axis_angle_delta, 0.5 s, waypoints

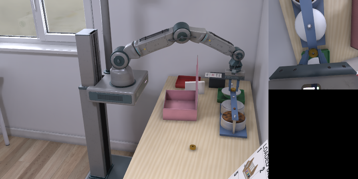R 717 144 131, 1 -1 -100, -100 2 -1, 31. Base. Camera 633 -1629 958, -27 86 -43, 96 27 -5

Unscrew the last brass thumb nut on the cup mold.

position: 0.0 -0.1 -0.1; rotation: 0.00 0.01 1.00 67.9; gripper: 1.7
base: 0.0 0.0 0.0
